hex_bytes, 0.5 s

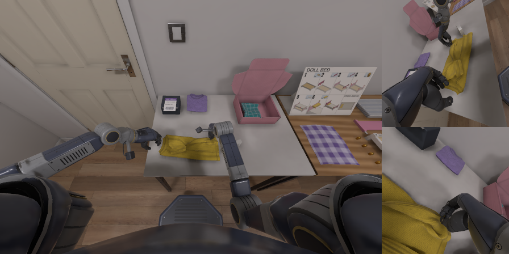R 124 691 390, 0 99 -13, 0 13 99, 0, tips 17 43 123, 24 55 125, 6 49 122, -10 43 56, -22 42 51. L -188 604 292, 0 100 0, -82 0 -57, 29, tips 14 -25 125, 21 -69 125, 4 -69 125, -13 -70 122, -28 -72 109. Base. Head 0 56. Camera 1486, 0 83 56, 100 0 0

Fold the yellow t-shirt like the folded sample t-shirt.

80D81575876C7EB803FFF7F87C782A80C81C8187FA82481C800800800800800800800800800800800800B26800800800800800800800800800800800800800800800800800800800800
